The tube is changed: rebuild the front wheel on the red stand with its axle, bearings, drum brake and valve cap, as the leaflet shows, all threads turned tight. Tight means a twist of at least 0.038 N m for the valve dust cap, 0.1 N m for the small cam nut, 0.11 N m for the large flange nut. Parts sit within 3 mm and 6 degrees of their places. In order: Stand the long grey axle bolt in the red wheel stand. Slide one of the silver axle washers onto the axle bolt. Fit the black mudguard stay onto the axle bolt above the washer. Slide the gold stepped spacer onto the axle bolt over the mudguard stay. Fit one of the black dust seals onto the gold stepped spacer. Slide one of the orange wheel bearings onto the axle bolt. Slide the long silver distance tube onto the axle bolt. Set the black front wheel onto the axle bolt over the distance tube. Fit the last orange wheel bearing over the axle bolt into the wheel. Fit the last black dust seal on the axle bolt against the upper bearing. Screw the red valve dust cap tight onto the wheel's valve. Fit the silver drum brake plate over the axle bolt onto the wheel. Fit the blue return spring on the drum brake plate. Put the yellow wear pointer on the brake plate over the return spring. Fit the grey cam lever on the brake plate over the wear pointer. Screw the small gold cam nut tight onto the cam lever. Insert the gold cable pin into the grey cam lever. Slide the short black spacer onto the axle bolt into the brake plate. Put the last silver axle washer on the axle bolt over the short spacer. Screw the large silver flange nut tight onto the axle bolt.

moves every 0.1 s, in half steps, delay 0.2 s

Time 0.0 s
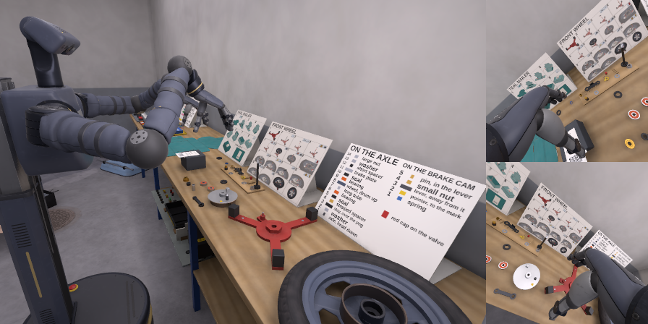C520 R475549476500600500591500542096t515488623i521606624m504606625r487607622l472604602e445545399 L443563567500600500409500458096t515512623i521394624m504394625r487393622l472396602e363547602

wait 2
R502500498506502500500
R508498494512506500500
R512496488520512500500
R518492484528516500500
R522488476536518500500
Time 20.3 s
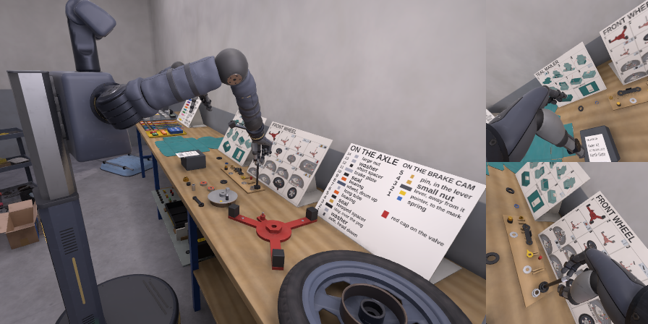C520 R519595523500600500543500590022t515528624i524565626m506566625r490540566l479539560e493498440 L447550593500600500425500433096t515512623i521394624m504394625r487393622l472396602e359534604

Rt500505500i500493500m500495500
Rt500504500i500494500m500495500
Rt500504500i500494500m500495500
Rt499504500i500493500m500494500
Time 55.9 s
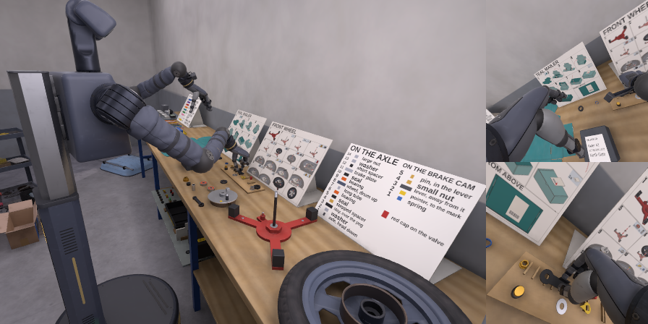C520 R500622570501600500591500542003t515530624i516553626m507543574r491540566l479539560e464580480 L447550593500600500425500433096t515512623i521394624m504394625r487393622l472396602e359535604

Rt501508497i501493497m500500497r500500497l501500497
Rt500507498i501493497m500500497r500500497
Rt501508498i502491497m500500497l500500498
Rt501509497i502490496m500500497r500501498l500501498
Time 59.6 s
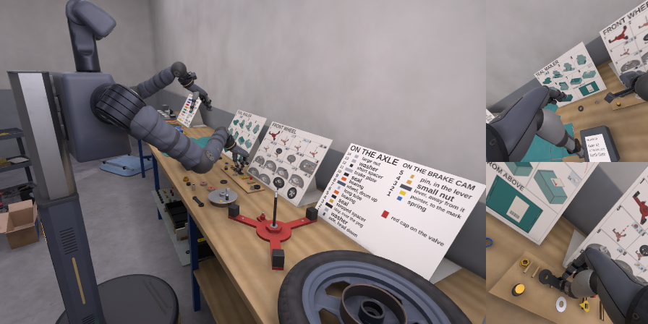C520 R499621569500600500591500542000t515539625i516555626m506544574r491540566l479539559e464581479 L447550593500600500425500433096t515512623i521394624m504394625r487393622l472396602e359535604

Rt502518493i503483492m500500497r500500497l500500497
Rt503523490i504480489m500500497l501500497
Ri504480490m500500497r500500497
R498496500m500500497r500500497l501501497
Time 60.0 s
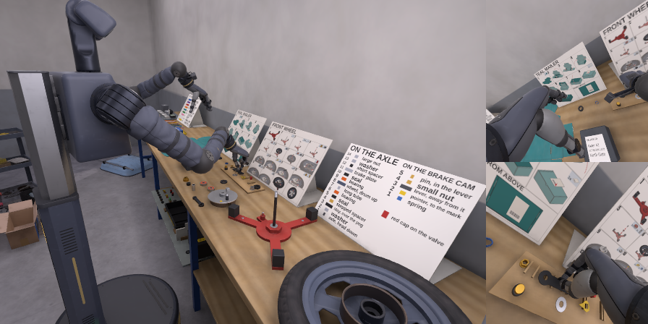C520 R499621569500600500591500542000t515540624i517553625m506544572r491540564l479539558e464581479 L447550593500600500425500433096t515512623i521394624m504394625r487393622l472396602e359535604

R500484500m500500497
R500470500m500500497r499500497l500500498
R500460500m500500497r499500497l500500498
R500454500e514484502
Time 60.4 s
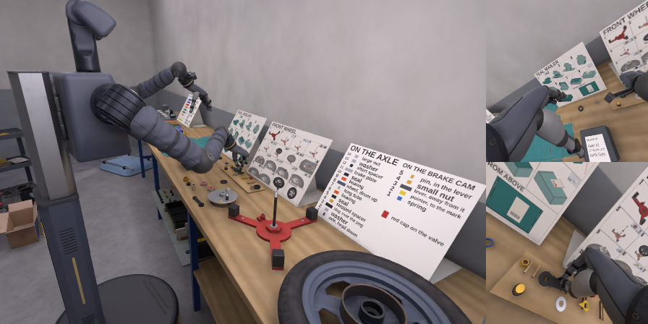C520 R499619570501600500591500542000t514541624i516553625m506544568r491540561l479540554e464580479 L447550593500600500425500433096t515512623i521394624m504394625r487393622l472396602e359535604

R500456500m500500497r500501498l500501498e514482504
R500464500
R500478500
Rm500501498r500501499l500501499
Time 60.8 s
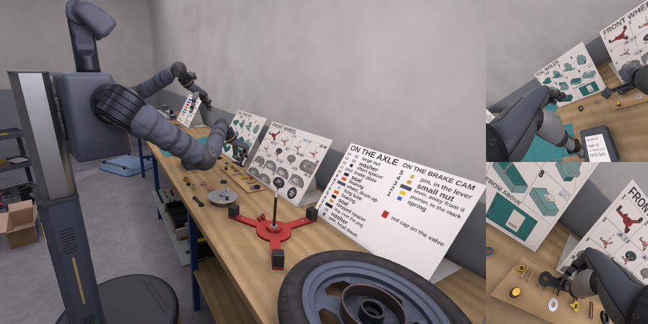C520 R499609569501600500591500542000t514541624i516553625m506544565r490540558l479540552e467577480 L447550593500600500425500433096t515512623i521394624m504394625r487393622l472396602e359534604

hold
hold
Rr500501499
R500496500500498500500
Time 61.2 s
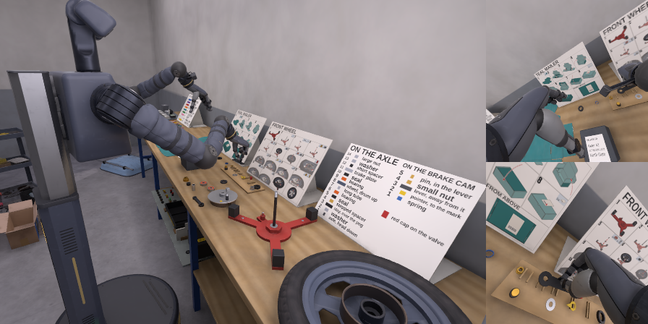C520 R499608570501600500591500542000t514541624i516553625m506545563r490542556l478541551e467577480 L447550593500600500425500433096t515512623i521394624m504394625r487393622l472396602e359534604

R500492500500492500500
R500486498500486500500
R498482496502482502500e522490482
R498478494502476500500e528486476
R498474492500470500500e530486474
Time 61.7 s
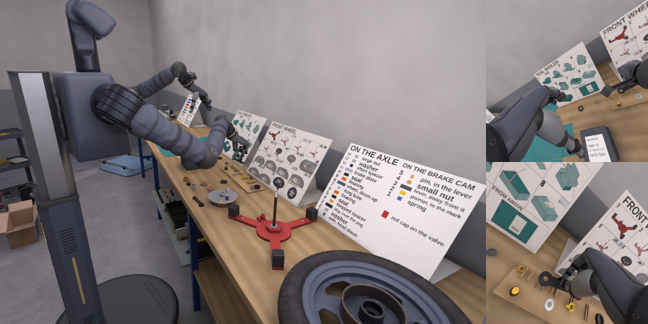C520 R499606570500600500587500548000t514541624i516553625m506545563r490542556l478541551e469576478 L447550593500600500425500433096t515512623i521394624m504394625r487393622l472396602e359534604

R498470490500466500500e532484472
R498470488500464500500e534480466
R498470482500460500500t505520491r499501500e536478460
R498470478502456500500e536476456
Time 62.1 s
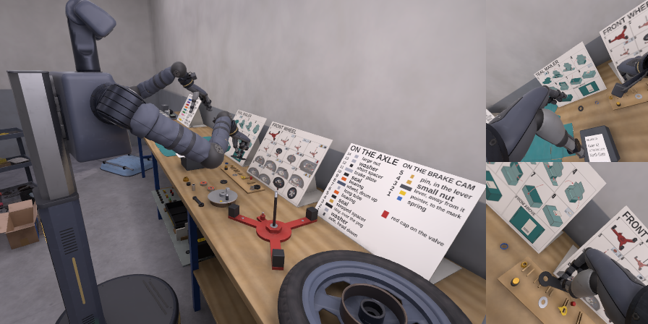C520 R499601568501600500574499567000t514541624i516553625m506545563r490542556l478541551e476572472 L447550593500600500425500433096t515512623i521394624m504394625r487393622l472396602e359534604

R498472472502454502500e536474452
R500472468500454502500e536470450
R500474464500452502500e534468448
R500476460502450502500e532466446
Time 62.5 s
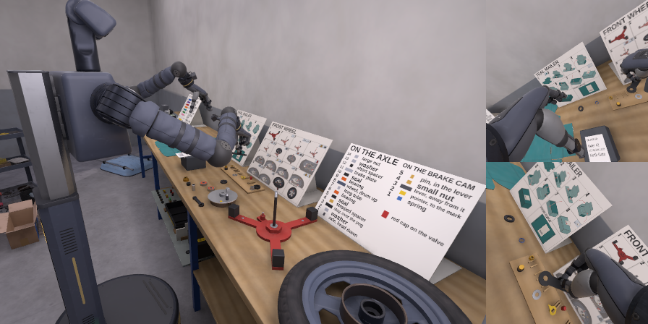C520 R498594562501600501544499590000t515541624i516553625m506545563r490543556l478541551e484566461 L447550593500600500425500433096t515512623i521394624m504394625r487393622l472396602e359534604

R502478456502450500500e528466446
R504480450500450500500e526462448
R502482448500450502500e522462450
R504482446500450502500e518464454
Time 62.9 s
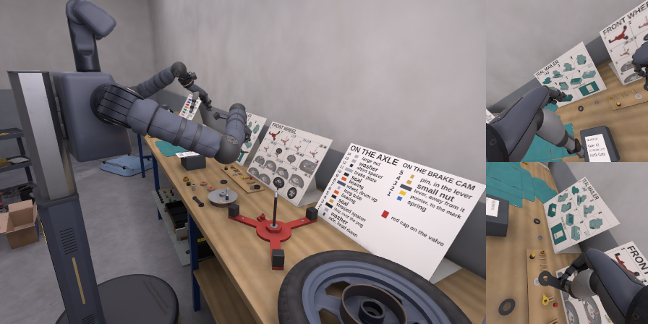C520 R498589554501600502512498599000t515541624i516553625m506545563r490543556l478541551e491559450 L447550593500600500425500433096t515512623i521394624m504394625r487393622l472396602e359534604

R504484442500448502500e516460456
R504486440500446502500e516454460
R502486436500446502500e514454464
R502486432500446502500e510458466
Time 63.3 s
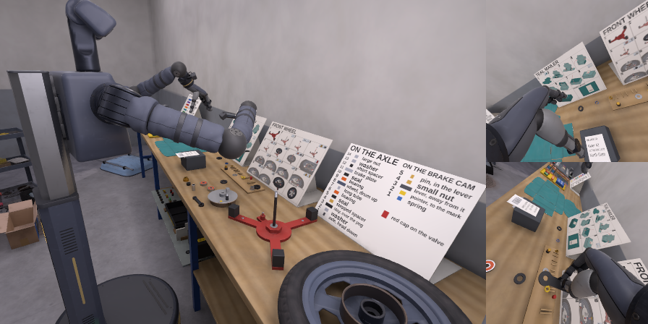C520 R499586540500600502468498595000t515541624i516553625m506545563r490543556l478541551e494550440 L447550593500600500425500433096t515512623i521394624m504394625r487393622l472396602e359534604

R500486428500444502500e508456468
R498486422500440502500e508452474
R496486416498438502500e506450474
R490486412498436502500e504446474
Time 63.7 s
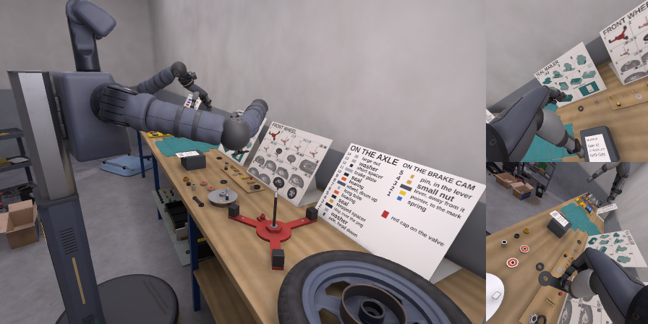C520 R499583526498600503436497577000t515541624i516553625m506545563r490543556l478541551e496540432 L447550593500600500425500433096t515512623i521394624m504394625r487393622l472396602e359534604

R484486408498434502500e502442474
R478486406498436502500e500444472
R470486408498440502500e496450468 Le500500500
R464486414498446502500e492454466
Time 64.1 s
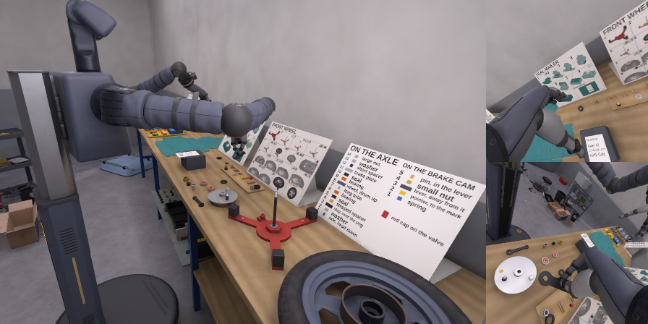C520 R496580504497600501406496533000t515541624i516553625m506545563r490543556l478541551e497528425 L447550593500600500425500433096t515512623i521394624m504394625r487393622l472396602e359535604

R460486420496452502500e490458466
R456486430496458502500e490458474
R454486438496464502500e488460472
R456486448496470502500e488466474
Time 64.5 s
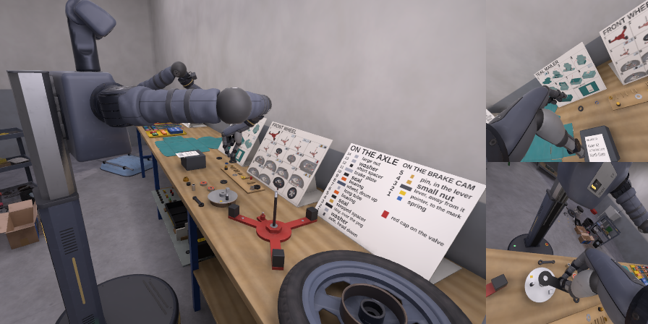C520 R488577489496600500400496501000t515541624i516553625m506545563r490543556l478541551e494519418 L447550593500600500425500433096t515512623i521394624m504394625r487393622l472396602e359535604

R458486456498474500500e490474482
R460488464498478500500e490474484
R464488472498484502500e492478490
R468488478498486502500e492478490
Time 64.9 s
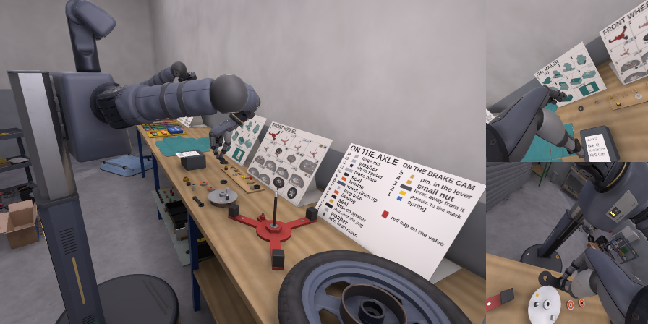C520 R477574477496600498403495477000t515541624i516553625m506545563r490543556l478541551e492512412 L447550593500600500425500433096t515512623i521394624m504394625r487393622l472396602e359535604

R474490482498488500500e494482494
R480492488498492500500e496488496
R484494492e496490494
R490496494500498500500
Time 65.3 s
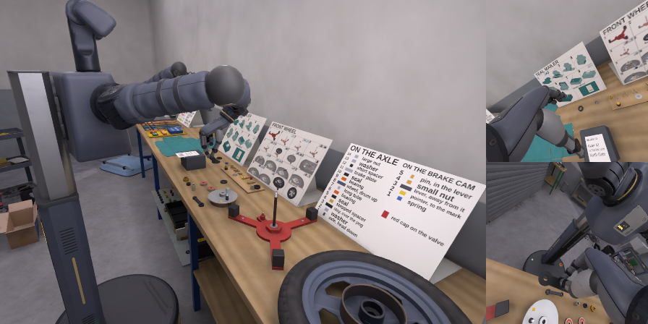C520 R472572473495600497405495469000t515541624i516553625m506545563r490543556l478541551e490509411 L447550593500600500425500433096t515512623i521394624m504394625r487393622l472396602e359535604

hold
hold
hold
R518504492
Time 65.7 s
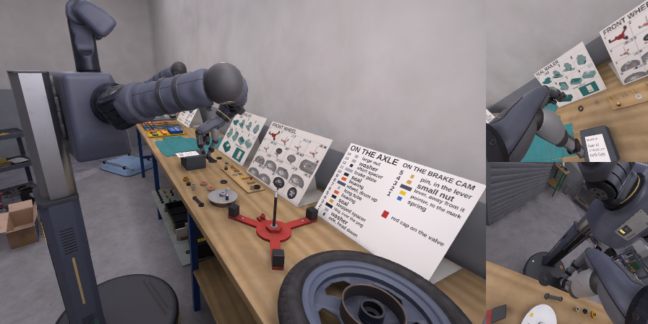C520 R470571472495600497405494468000t515541624i516553625m506545563r490543556l478541551e490508410 L447550593500600500425500433096t515512623i521394624m504394625r487393622l472396602e359535604

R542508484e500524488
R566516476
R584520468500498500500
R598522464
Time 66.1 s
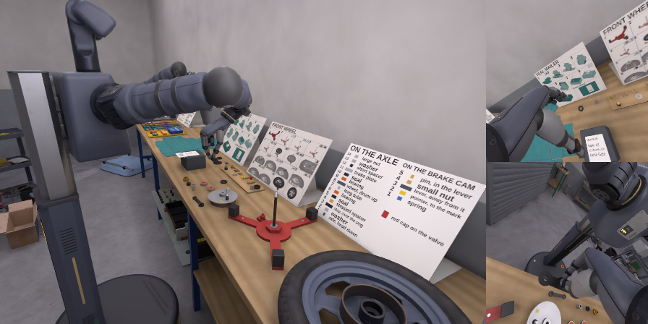C520 R479573469495600497405494468000t515541624i516553625m506545563r490543556l478541551e490512408 L447550593500600500425500433096t515512623i521394624m504394625r487393622l472396602e359535604

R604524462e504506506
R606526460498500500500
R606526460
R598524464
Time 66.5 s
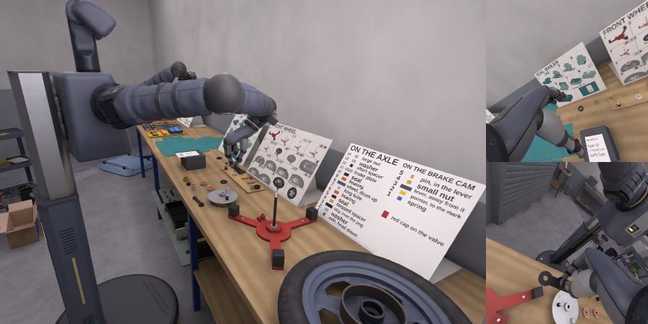C520 R501578461494600497406493468000t515541624i516553625m506545563r490543556l478541551e491514408 L447550593500600500425500433096t515512623i521394624m504394625r487393622l472396602e359535604

R584518470
R562514478e510500528
R540508486
R520502494
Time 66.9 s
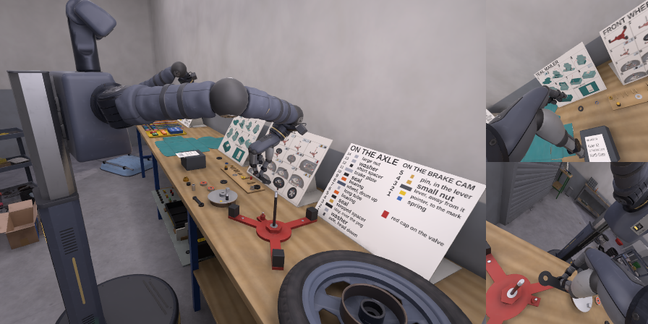C520 R520583454494600496406493468000t515541624i516553625m506545563r490543556l478541551e493516414 L447550593500600500425500433096t515512623i521394624m504394625r487393622l472396602e359535604

hold
hold
hold
R506504486500498498500
R510508474500496500500
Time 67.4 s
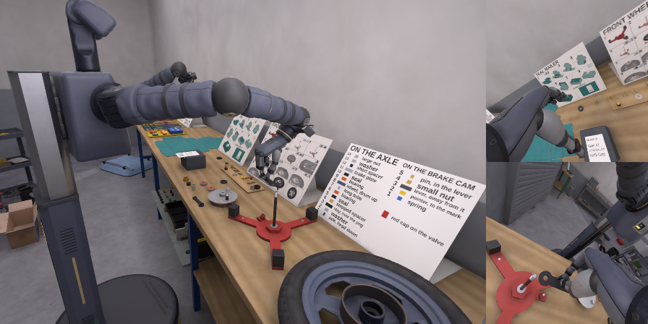C520 R522583453494600496406493468000t515541624i516553625m506545563r490543556l478541551e493516415 L447550593500600500425500433096t515512623i521394624m504394625r487393622l472396602e359535604

R508508476
R506506486500498500500
R502506494
R500508498
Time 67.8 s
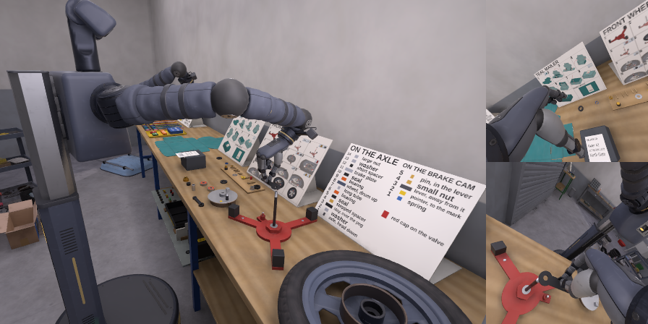C520 R523585449494600496406494466000t515541624i516553625m506545563r490543556l478541551e493517414 L447550593500600500425500433096t515512623i521394624m504394625r487393622l472396602e359535604

R500510500
R500510500
R500514500
R500522500
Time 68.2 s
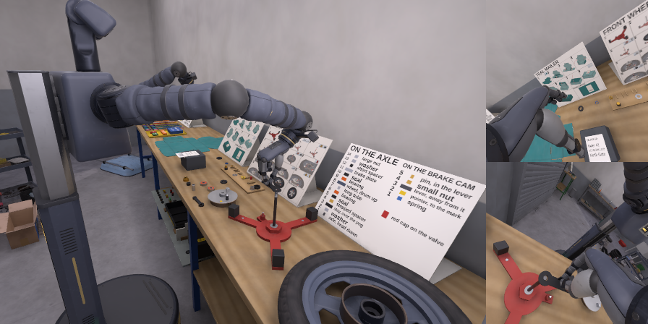C520 R524587449495600496406494465000t515541624i516553625m506545563r490543556l478541551e493518414 L447550593500600500425500433096t515512623i521394624m504394625r487393622l472396602e359535604

R498532500
R498540500
R500544500
R500546500
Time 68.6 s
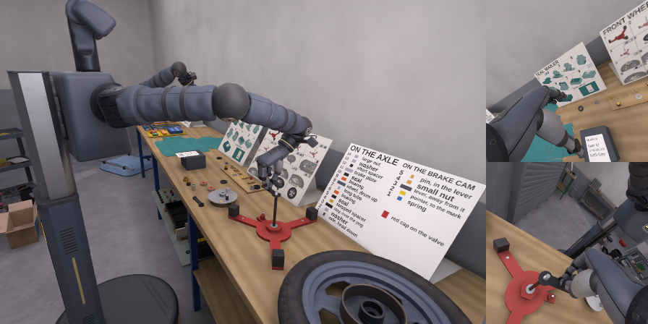C520 R524593448495600496406494465000t515541624i516553625m506545563r490543556l478541551e494521415 L447550593500600500425500433096t515512623i521394624m504394625r487393622l472396602e359535604

R500546500
R500546500
R500546500
R500544500
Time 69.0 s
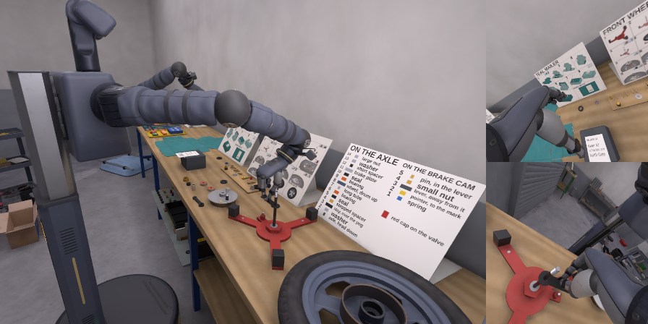C520 R524605448494600496406493465000t515541624i516553625m506545563r490543556l478541551e495525418 L447550593500600500425500433096t515512623i521394624m504394625r487393622l472396602e359535604

R498534500
R500524500
R500516500
R500512500
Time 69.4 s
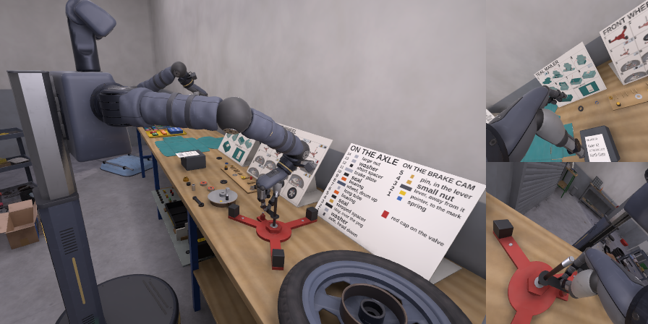C520 R524612448494600496406493466000t515541624i516553625m506545563r490543556l478541551e496529421 L447550593500600500425500433096t515512623i521394624m504394625r487393622l472396602e359535604

R500506500
hold
hold
R500504500500498500500
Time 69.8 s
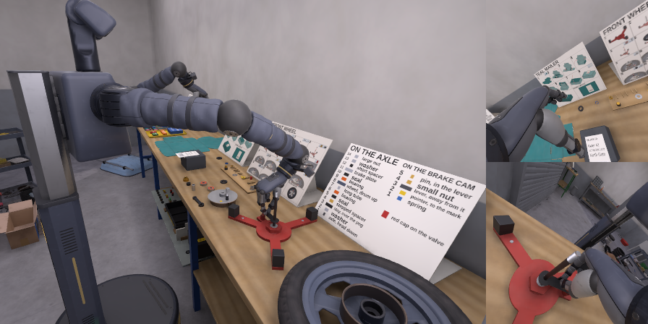C520 R524614448495600496406494465000t515541624i516553625m506545563r490543556l478541551e496530421 L447550593500600500425500433096t515512623i521394624m504394625r487393622l472396602e359535604

R500510500500498502500
R500514500
R500514500
R500512498
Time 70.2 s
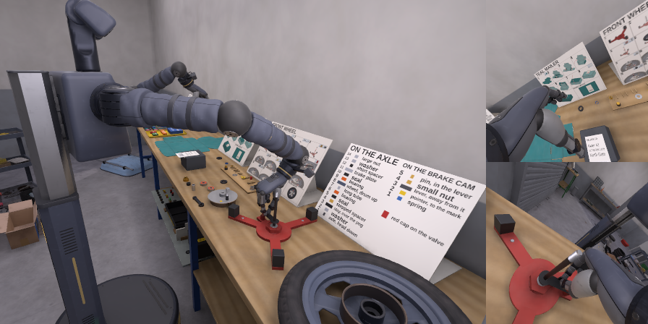C520 R524616448494600496407493465000t515541624i516553625m506545563r490543556l478541551e496531422 L447550593500600500425500433096t515512623i521394624m504394625r487393622l472396602e359535604

R500510500e498512498
R500506500e498512496
hold
hold
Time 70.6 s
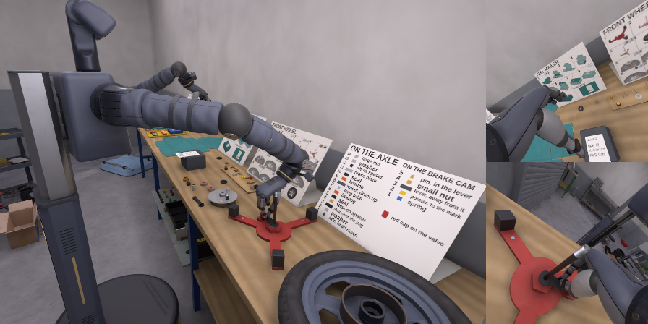C520 R524618448494600496407493465000t515541624i516553625m506545563r490543556l478541551e496534423 L447550593500600500425500433096t515512623i521394624m504394625r487393622l472396602e359535604

hold
R500500500t503510497i502489496
Rt500501500i500500501
Rt500499500i500501500
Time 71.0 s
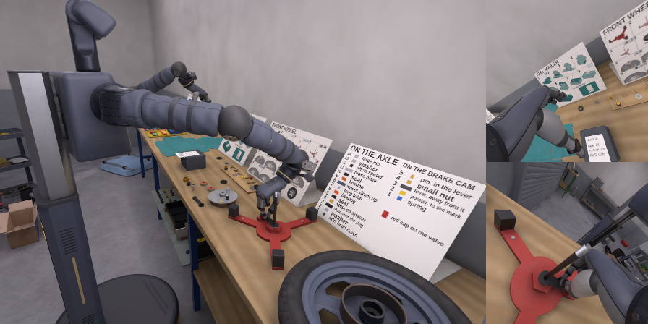C520 R524618448494600496407493465000t515541624i516553625m506545563r490543556l478541551e496534422 L447550593500600500425500433096t515512623i521394624m504394625r487393622l472396602e359535604

Rt500498499i500502499
Rt500497500i499503499
Rt500497500
Ri500502500
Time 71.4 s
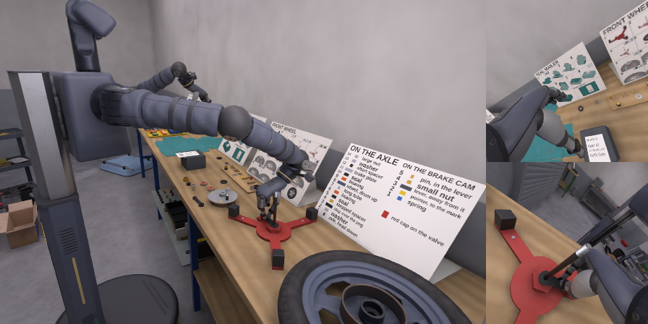C520 R524619448494600496407493465000t515538624i516556625m506545563r490543556l478541551e496534422 L447550593500600500425500433096t515512623i521394624m504394625r487393622l472396602e359535604

Ri500502500m500499504r500499502l500500502
Rt501498500r500498506l500499503
Ri499502500m500499508r500500505l501498506
Rm500500505r500500503
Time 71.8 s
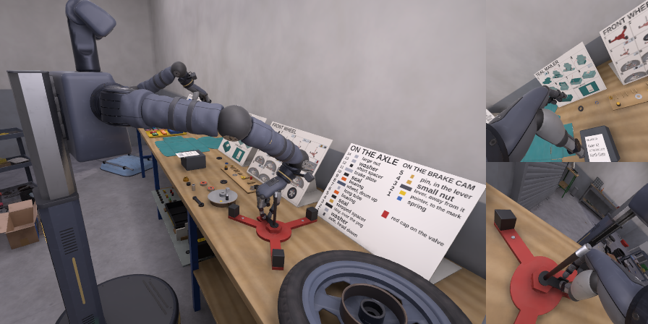C520 R524619448494600496407493465001t515536624i516559625m506544566r490541559l478541553e496534422 L447550593500600500425500433096t515512623i521394624m504394625r487393622l472396602e359535604

Rm500501504r500500502l500500503
Rt500499500m500500502r500500502l500500502
R498490500m500500502r500500502
R498470502m500500502r500500502
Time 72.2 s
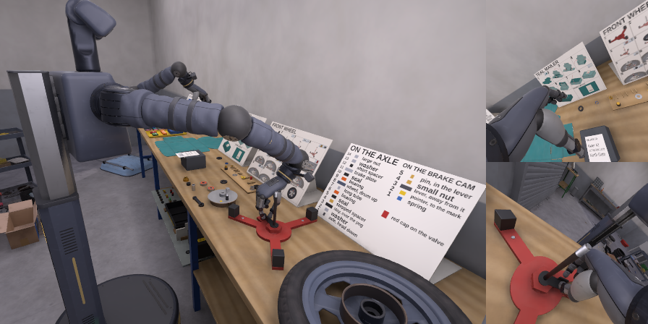C520 R524619448494600496407493465002t515534624i516560625m506544571r490541563l478540557e496534422 L447550593500600500425500433096t515512623i521394624m504394625r487393622l472396602e359535604

R498446508m500500502l501500501
R494424514r500499501
R492406518r500499501
R492388524e496456486
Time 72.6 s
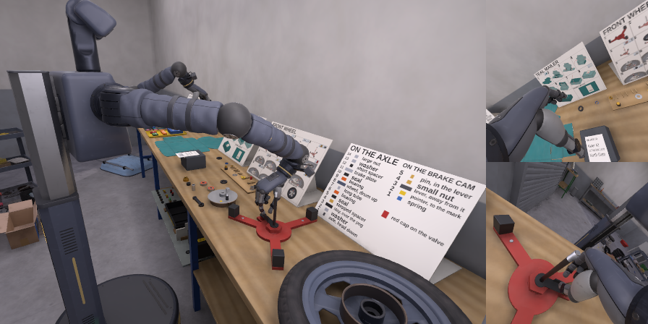C520 R523608450494600496407493465003t515534624i516560625m506544574r490541565l479539559e495529419 L447550593500600500425500433096t515512623i521394624m504394625r487393622l472396602e359535604

R492408520e496464490
R496456510e498494494
Re500518496
Re500526494
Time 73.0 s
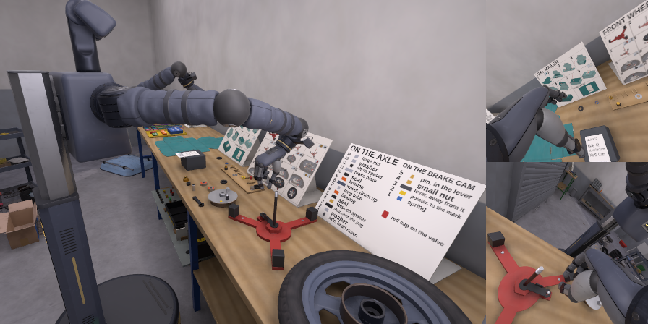C520 R522590454494600496407493464003t515534624i516560625m506544574r490540566l479539559e494523416 L447550593500600500425500433096t515512623i521394624m504394625r487393622l472396602e359534604

R500502498e500522494
R490494510498506500500t500492500i500508500e498516494 Le500502500
R466480538496522498500t500486500i500514500
R444480560492538496500
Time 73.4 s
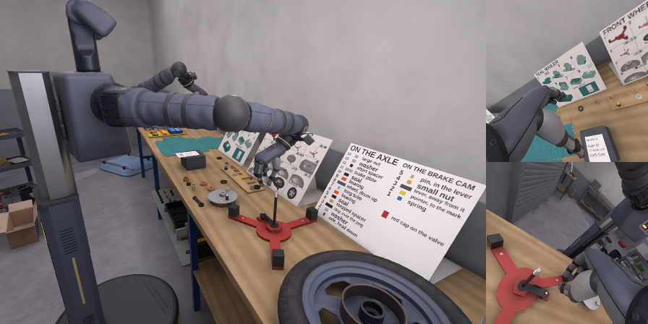C520 R521590454494600496406493466006t515532624i516562625m506544574r490540566l479539559e494528414 L447550593500600500425500433096t515512623i521394624m504394625r487393622l472396602e360535604

R432500570492546496500
R428520572492552498500
R428528572490554500500e500506500
R428530574490556502500
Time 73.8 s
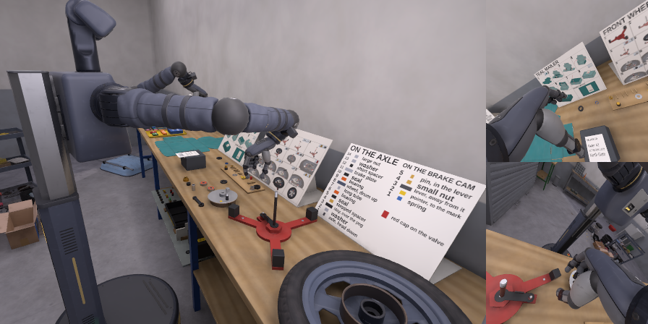C520 R509588467495600492400495493023t515520624i516574625m506544574r490540566l479539559e493529413 L447550593500600500425500433096t515512623i521394624m504394625r487393622l472396602e360535604

R428530574492556502500
R428530574492554502500
R428530574492554502500
R428530574494556504500
